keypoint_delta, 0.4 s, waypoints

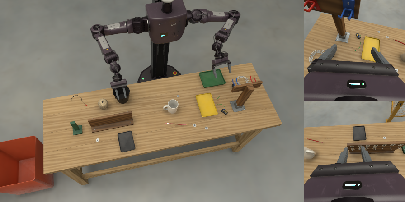R -212 1500 831, 19 64 -74, -97 0 -26, 40. L 533 1504 1032, 26 64 -72, -94 0 -34, 110. Base. Camera 1729, 0 88 47, 100 0 0

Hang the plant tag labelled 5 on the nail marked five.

R655507540505509513507510507 L500500500500500500500500500 B500500500
